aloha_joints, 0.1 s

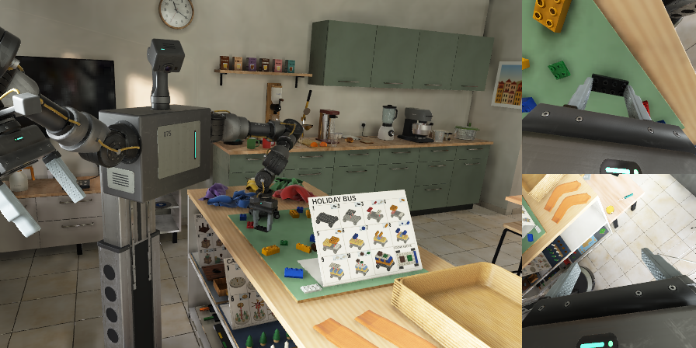R joints -6 122 1 66 -64 54 68, 456 -672 490, 49 27 -83, 40 -91 -6, 110. L joints 83 63 -120 142 -69 -30 -110, 270 360 67, 0 0 -100, -100 9 0, 57. Torso joints 835. Base. Camera 975 -1013 702, -45 85 -26, 88 48 5
[1.454, 1.093, -2.094, 2.485, -1.196, -0.521, -1.924, 0.51, -0.104, 2.137, 0.024, 1.157, -1.124, 0.950, 1.179, 1.00, 0.835, 0.000, 0.000, 0.000]

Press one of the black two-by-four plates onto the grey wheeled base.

[1.497, 1.265, -2.061, 2.408, -1.187, -0.425, -2.005, 0.42, -0.104, 2.137, 0.024, 1.157, -1.124, 0.950, 1.179, 1.00, 0.835, 0.000, 0.000, 0.000]
